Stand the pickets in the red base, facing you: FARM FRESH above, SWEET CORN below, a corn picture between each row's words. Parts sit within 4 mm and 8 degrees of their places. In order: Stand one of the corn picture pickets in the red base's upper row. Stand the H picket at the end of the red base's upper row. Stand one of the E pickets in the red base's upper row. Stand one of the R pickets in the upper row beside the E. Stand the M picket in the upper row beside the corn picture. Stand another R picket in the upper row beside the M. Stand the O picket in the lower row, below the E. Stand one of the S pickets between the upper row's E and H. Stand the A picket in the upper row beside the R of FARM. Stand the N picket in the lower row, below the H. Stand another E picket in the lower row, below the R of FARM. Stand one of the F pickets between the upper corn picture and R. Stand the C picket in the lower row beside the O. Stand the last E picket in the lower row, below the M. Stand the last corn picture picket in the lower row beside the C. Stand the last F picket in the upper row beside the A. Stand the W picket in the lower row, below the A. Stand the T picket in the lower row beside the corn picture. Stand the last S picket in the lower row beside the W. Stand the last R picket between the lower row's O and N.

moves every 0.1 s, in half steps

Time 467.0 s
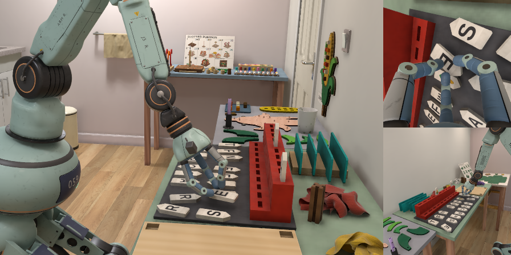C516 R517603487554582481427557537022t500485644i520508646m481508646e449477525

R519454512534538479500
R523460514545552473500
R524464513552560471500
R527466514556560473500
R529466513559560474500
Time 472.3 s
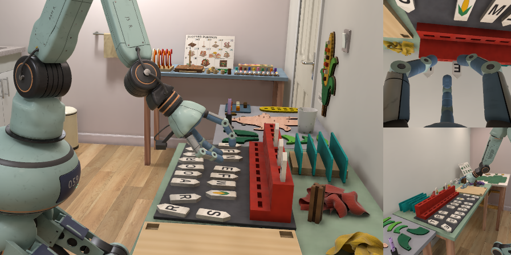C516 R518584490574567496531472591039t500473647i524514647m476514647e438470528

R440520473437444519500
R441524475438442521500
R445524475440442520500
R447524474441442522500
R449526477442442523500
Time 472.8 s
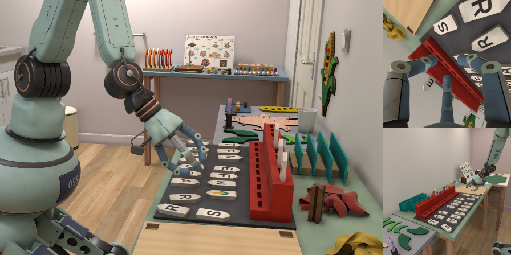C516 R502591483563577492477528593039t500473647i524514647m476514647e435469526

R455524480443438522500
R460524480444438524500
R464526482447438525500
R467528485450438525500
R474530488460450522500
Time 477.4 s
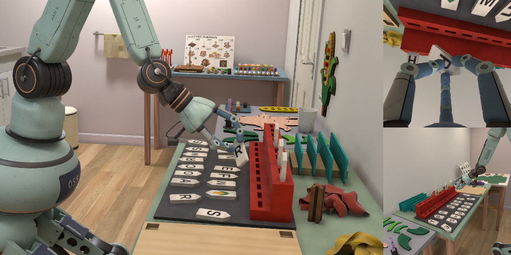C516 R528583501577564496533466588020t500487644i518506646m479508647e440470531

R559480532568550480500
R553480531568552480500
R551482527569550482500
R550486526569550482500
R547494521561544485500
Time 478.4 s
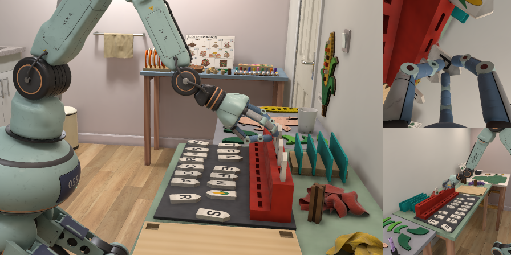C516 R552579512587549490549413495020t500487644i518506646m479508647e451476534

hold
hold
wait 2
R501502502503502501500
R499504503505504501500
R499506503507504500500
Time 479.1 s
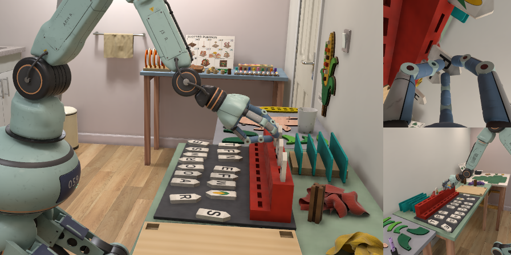C516 R552579512586550490549413492020t500487644i518506646m479508647e451476535

R501506502506504499500
R501508502504502500500
R501512502
R500512500
R500512500
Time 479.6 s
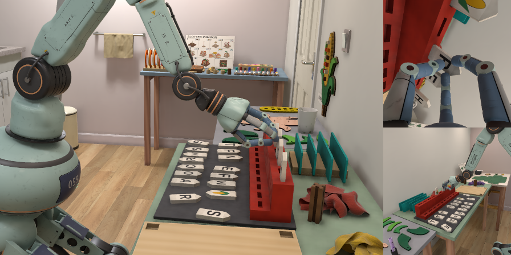C516 R552582512586550490549413489020t500487644i518506646m479508647e453477534

R500512500
R500512500
R500510500
hold
hold
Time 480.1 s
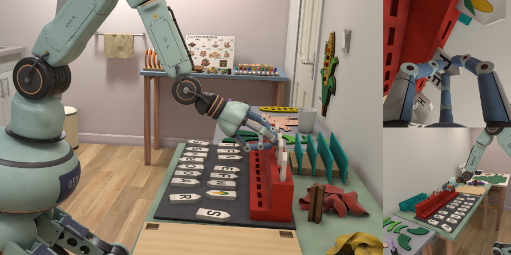C516 R552584512586550490548413489020t500487644i518506646m479508647e454479534

hold
R498500501
Rt500497500i494500497m507500497
R497500499t500492502i500504500m502503499
R494498501t500487502i505507500m498505500
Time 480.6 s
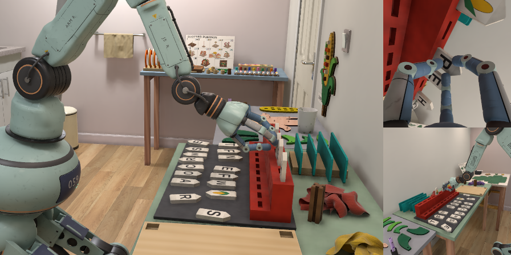C516 R552584512586550490549413489023t500484645i519507646m480509646e454479534

R485490502t500489502i505507501m497505501
R472486503496496500500i505505501
R458484504479482503500i503502500m498502500
R451490504458468509500i501500500
R455496503442456509500
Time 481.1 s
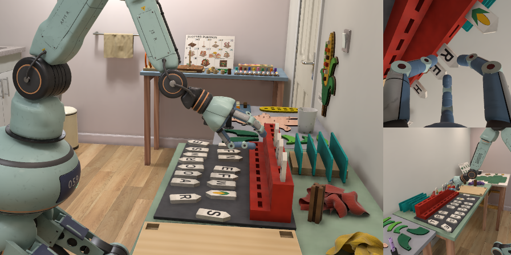C516 R542581513586551494551416516039t500473647i524514647m477514647e448474534

R464502503433448510500
R471508501430444512500
R472510500431446513500
R471512501430444512500
R472516503432444511500
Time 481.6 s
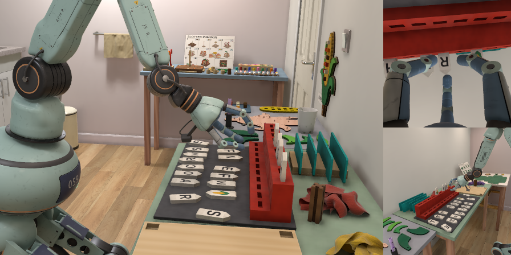C516 R533584514581559502530455584039t500473647i524514647m476514647e444471533

R473518502432442511500
R473520502432442511500
R475520501434442511500
R475522501434442511500
R478522502434440511500
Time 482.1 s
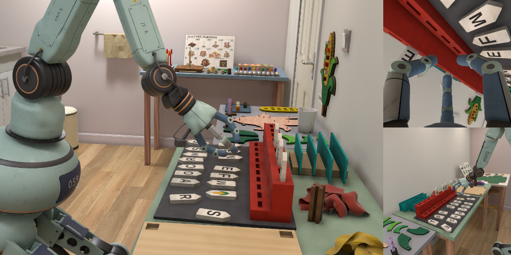C516 R526590515572569505478516596039t500473647i524514647m476514647e442471533

R479524501436438513500
R482524501437438515500
R483524503438438514500
R486524504439436515500
R488524503442436516500
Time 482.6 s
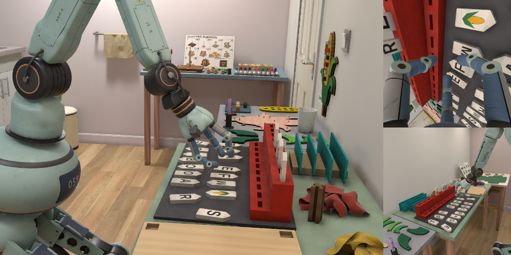C516 R521596515560580501428553544039t500473647i524514647m476514647e443471534

R491528501449444516500
R491530501458458516500
R496528500475476513500
R498522501
R500510500498500501500
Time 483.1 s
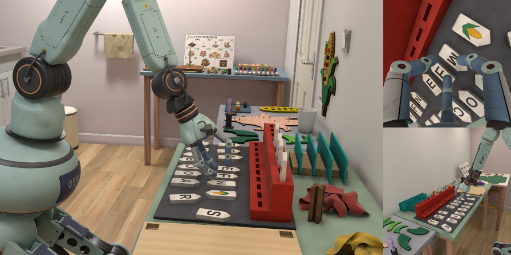C516 R519603515552586495415552509039t500473647i524514647m476514647e447473534

R500504500498500501500
R500500500
hold
R500502500
R499518498500498500500
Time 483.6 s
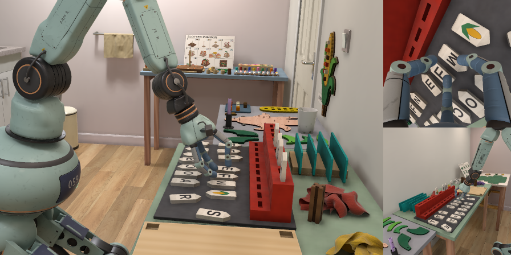C516 R519604515551586495415552509039t500473647i524514647m476514647e447473535

R501532497
R501528497500498500500
R500518500
R500512500
R500510500
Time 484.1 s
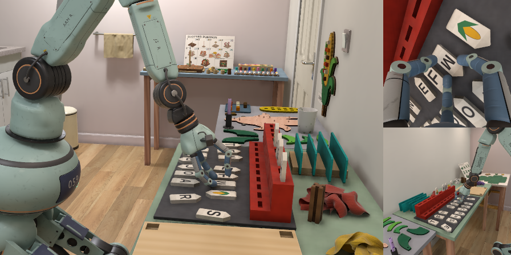C516 R519610515551586495415551507039t500473647i524514647m476514647e452477533

hold
hold
hold
R498500501t500511500i490494500m510494500
R496500500t500503499i496498499m504497499
Rt500504500i497498500m503498500
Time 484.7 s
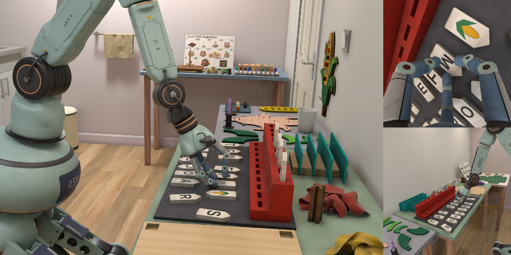C516 R518610515551586495415551508028t500478646i520510647m481510647e452477532

Rt500505500i494498500m505497500
Rt500504500i500501500m504498500
Ri498500500m501500500
Rt500501499i494498497m505498497
Rt500504498i490496496m509496496
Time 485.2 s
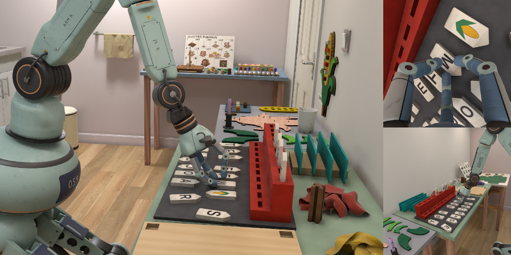C516 R518610515551586495414551507024t500483646i519510647m481509647e452477533

Rt500504498
R501492502502500499500m509497496
R502478503
R508464509510510494500
R515452521522526487500
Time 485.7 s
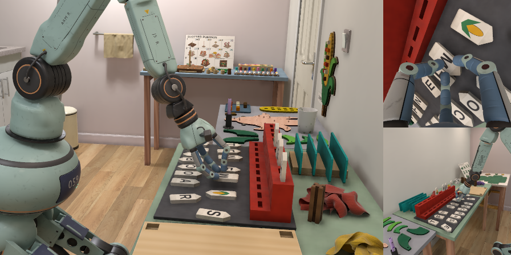C516 R520605516554584497417554515021t500486644i519508647m481507646e449475534

R522450529535542484500
R526456531548556483500
R527464533557562482500
R527466533561564482500
R527468533561562485500
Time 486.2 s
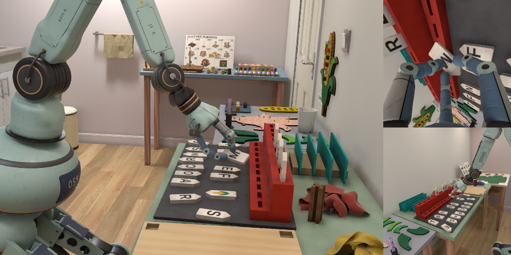C516 R526594524565576502446545572021t500486644i519508647m481507646e444471537

R531468535563562485500
R534468538564562487500
R535470539564560487500
R537472538566558486500
R536474537567556488500
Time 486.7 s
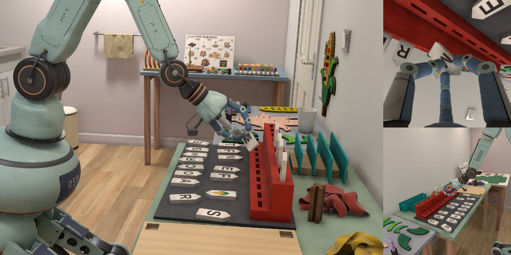C516 R537585536577564503508487599021t500486644i519508647m481506646e443470541

R535476535570556488500
R534476533567556488500
R532476534567554488500
R529478534570554488500
R527484530570554488500
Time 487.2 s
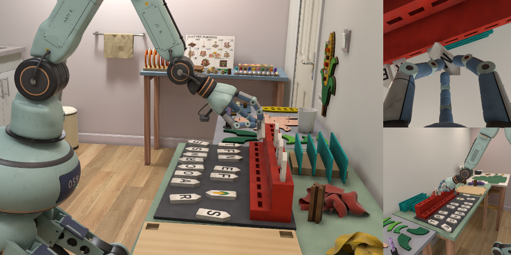C516 R545579544583555499544435561021t500486644i519508647m481506646e445471545

R530488526569554487500
R532494523563548488500
R533502515552540490500
R530506508535528493500
R525508503519516496500
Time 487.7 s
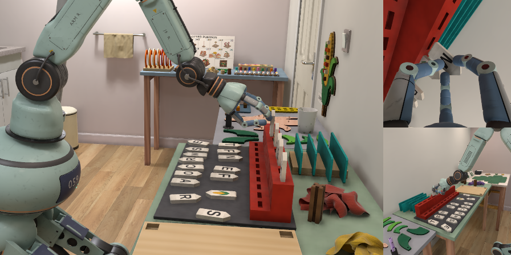C516 R555578549586550490550413498021t500486644i519508647m481506646e451475549

R517506501508506498500
hold
R502500499
hold
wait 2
R500500500497500499500
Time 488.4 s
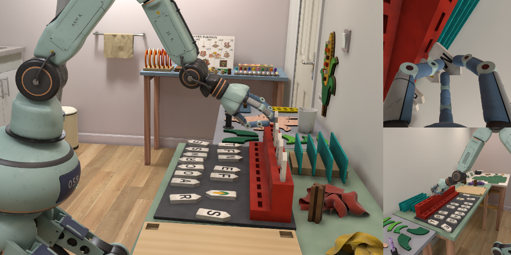C516 R556579549586549490549413496021t500486644i519508647m481506646e453476549

R500504500496498500500
R500506500494496501500
R500506500493496500500
R500508500495498499500
R500512500
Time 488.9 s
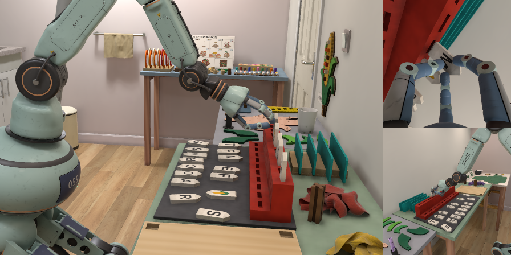C516 R556581549587548489549413501021t500486644i519508647m481506646e454477549

R500512500
R500510500
R500510500
R499512498
R499512498
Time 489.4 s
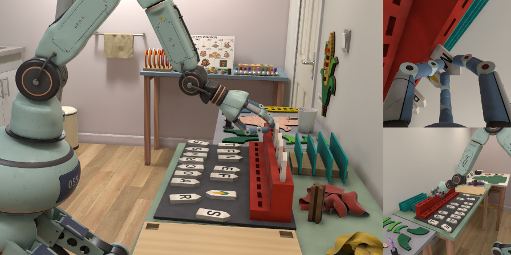C516 R556583549587548489549413501021t500486644i519508647m481506646e456479549

R500508500
hold
hold
hold
R498500501
Rt500497501i494499497m505501498
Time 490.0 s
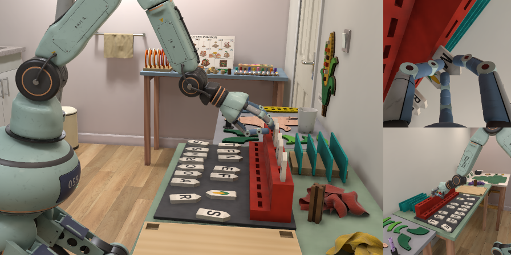C516 R556584549587548489549413501021t500486644i519508647m481506646e457479549

R497498499t500491502i500503499m500504500
R496498500t500488502i504505500m496506500
R485492502t500490501i505505500m496507500
R470486504504502500500m496505500
R449486508521514499500i502502500m498502500
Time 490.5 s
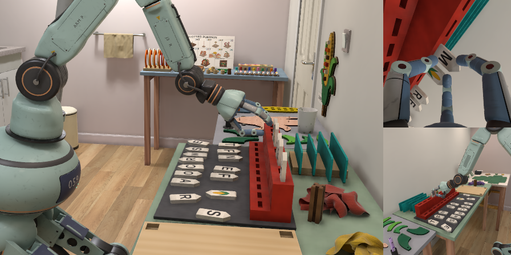C516 R552583549587548489549413500037t500473646i523513646m477513646e454477549

R432488511538530501500
R434494511556542499500
R445502510567550499500
R450508509570554500500
R447510509570554500500
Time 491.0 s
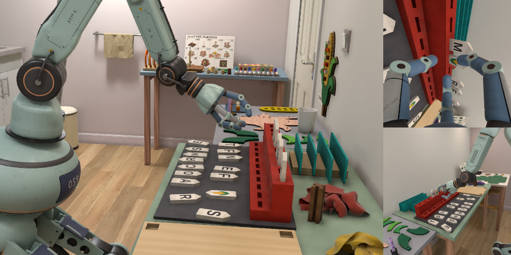C516 R536582552581556482536429440039t500473646i524514646m476514646e444471551

R443512511572556499500
R445516510570558500500
R448520510568558501500
R447520509568558501500
R445522510568560501500
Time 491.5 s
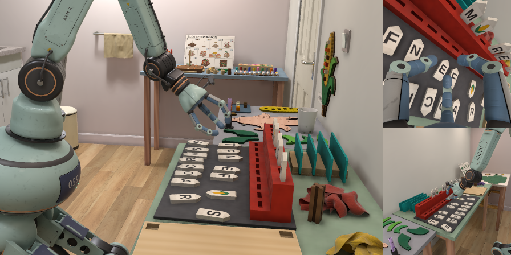C516 R520587554571568481489484402039t500473646i524514646m476514646e437467552

R448522510568562501500
R452524510567562502500
R456524508563562504500
R459524506561566505500
R463524504561566508500
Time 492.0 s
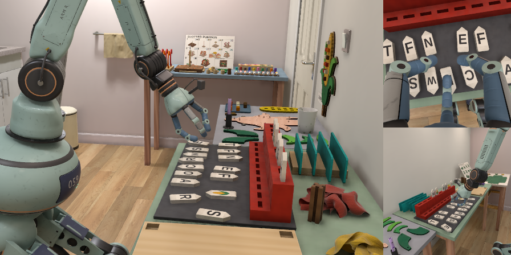C516 R507593557559579487435537433039t500473646i524514646m476514646e434465551

R467524503559566509500
R472526503556566511500
R477530504547556512500
R483530503535542512500
R489526502521524508500
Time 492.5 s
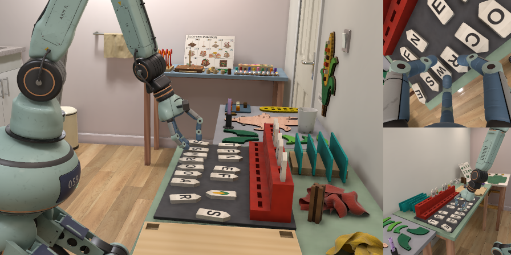C516 R499601558546588497411546497039t500473646i524514646m476514646e435466550

R496520500509508504500
hold
R500502500501500502500
hold
hold
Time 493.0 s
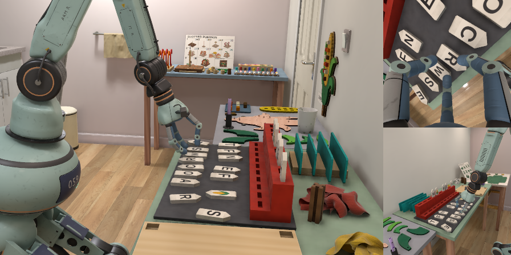C516 R498603558544590499410544503039t500473646i524514646m476514646e437467550

R502518499
R499534498499498498500
R499532498
R500520500
R500512500
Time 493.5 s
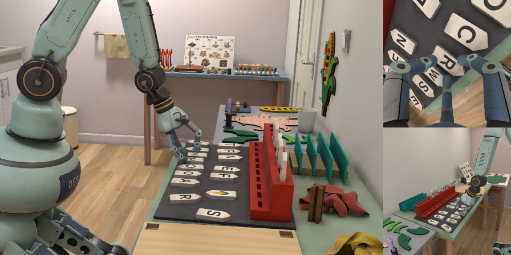C516 R498609558545589499411545502039t500473646i524514646m476514646e444470551

R500508500
R500504500
hold
hold
R498498501t500505500i495497500m504497500
R497498499t500511500i490494500m510494500
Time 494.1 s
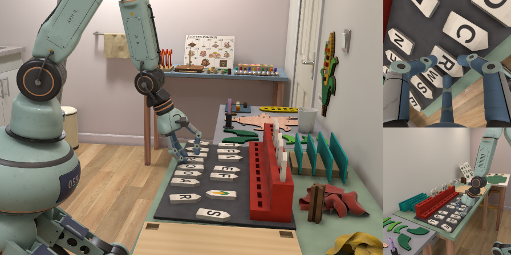C516 R498610558545589499411545502037t500474646i523514646m477513646e445471551

R497500499t500504500i497498500m503499500
Rt500504499i494497498m506497498
Rt500503498i492496496m508497496
Rt500504498
Rm508497497
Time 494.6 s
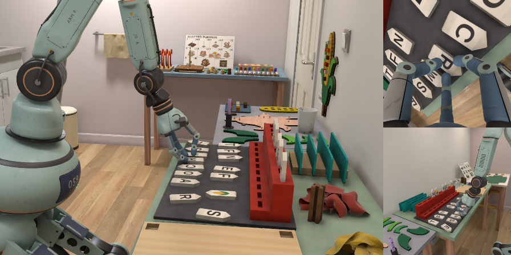C516 R498610558545589499411545502024t500483645i519509646m480509646e445471551

hold
hold
R501486502
R505472504497496499500
R516460504490486495500
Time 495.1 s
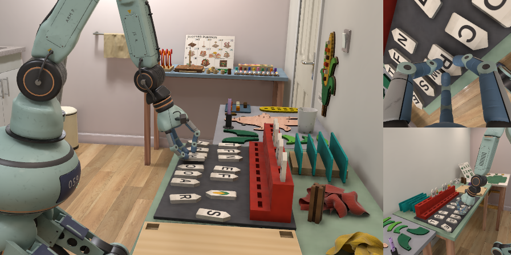C516 R498608558545589499411545501023t500484644i519508646m480508646e442469551

R530454503480476491500
R537456503464458487500
R542462503451442485500
R547464504442434486500
R550464502441434487500
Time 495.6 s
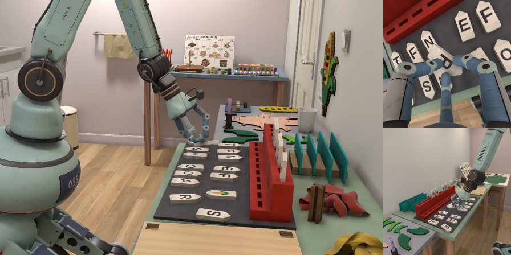C516 R509596559558581490428545448023t500484644i519508646m480508646e437467552

R552466506437436489500
R557468506436436490500
R557470506433438493500
R559470504433442493500
R561470505430442493500
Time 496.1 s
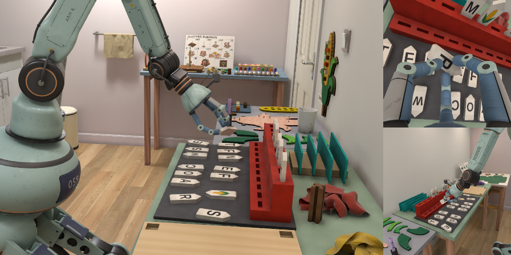C516 R525587560572568484477501403023t500484644i519508646m480508646e440468554

R563474504429444494500
R560478503428446497500
R558480503428446497500
R553480503428448497500
R550482502426448498500
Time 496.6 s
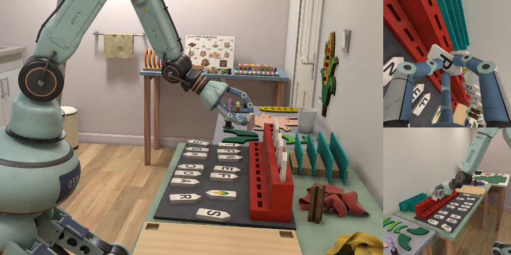C516 R542580561583553483524438425023t500484644i519508646m480508646e447473555

R548484502426450498500
R547490500428452497500
R544496499440460497500
R539504500452468498500
R531506500471480499500i492499497
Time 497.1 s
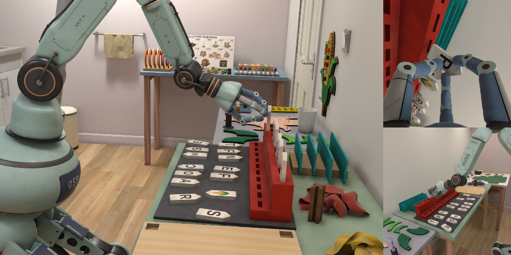C516 R555578562590543490542410487023t500484644i519508646m480508646e454477555

R522508498487492501500
R512504497496498500500
hold
hold
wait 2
R501502502
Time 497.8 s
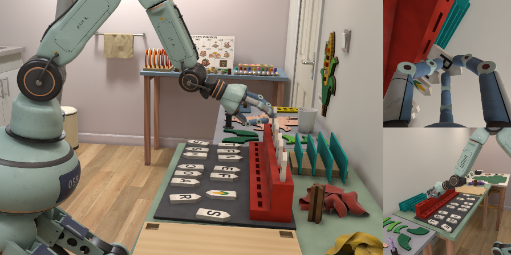C516 R558579561590543491542410494023t500484644i519508646m480508646e456479554

R501506502502502499500
R500510500
R500512500502502499500
R500512500
R500512500
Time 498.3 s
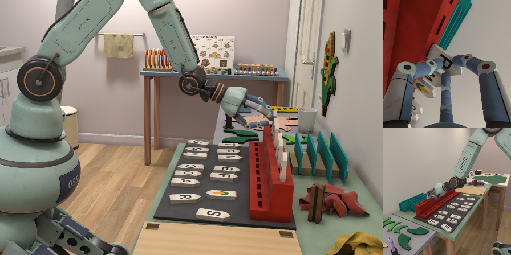C516 R558582561590542490541409493023t500484644i519508646m480508646e458481555

R500512500
R500512500
R500510500
R500510500
hold
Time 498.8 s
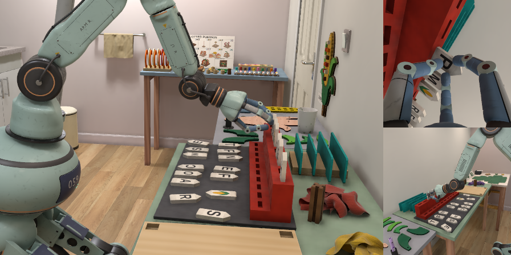C516 R558585561590542490541409493023t500484644i519508646m480508646e460482555

hold
hold
hold
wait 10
R498500501
Rt500498501i494500498m506500498
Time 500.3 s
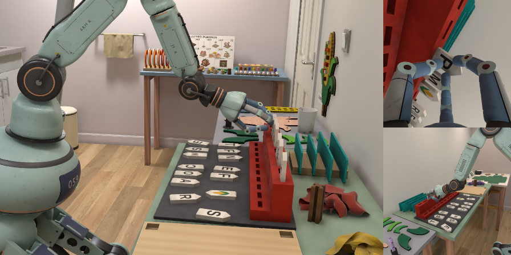C516 R557585561590542490541409493023t500484644i519508646m480508646e460482556

R498498501t500494501i499503499m501502499
R496498500t500490502i504505500m497505500
R481492500t500491502i505505501m496505501
R466488497501498502500i505504501m496504501
R437488484503496512500i502502500
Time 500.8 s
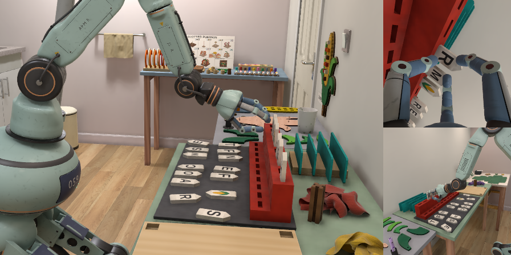C516 R553583561590542491542410493037t500473647i523513647m477513647e457480555

R415492467505496527500m499500500
R412500455508494544500
R425510452512492558500
R437514454511492566500
R447510457508492568500
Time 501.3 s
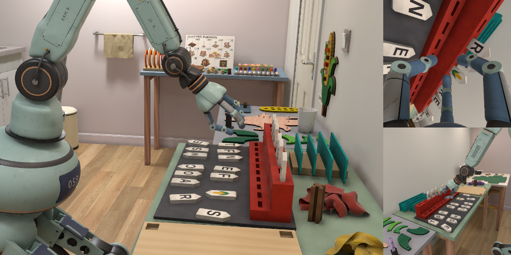C516 R532585551565576500575435490039t500473647i524514646m476513647e439468547

R448508456505494571500
R447510455505494574500
R443520448503496580500
R438530444500498582500
R438540444498498585500
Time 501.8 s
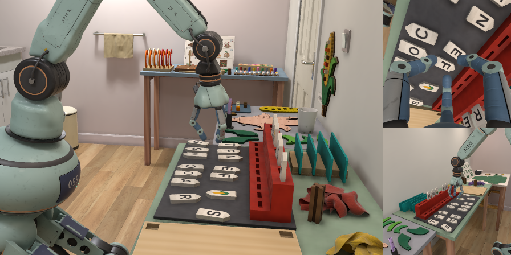C516 R515590539502600506600499493039t500473647i524514646m476513647e446472542

R442548451497498584500
R459548462497496569500
R472542473497498549500
R484534484498500527500
R492526495500500512500
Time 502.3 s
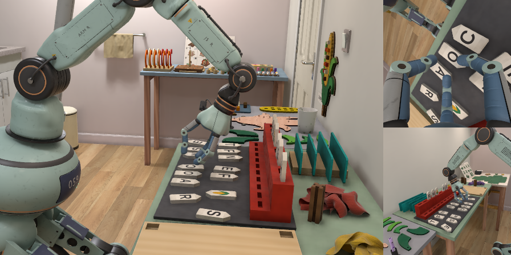C516 R503601530450586504586550494039t500473647i524514646m476513647e468491538

R497514499
R500504500
hold
hold
R498518504498498501500
R497536507
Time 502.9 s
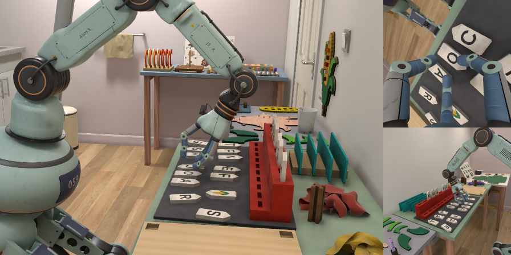C516 R502604530448586503585552495039t500473647i524514646m476513647e469493538

R498534504
R500520500
R500512500499500498500
R500510500
hold
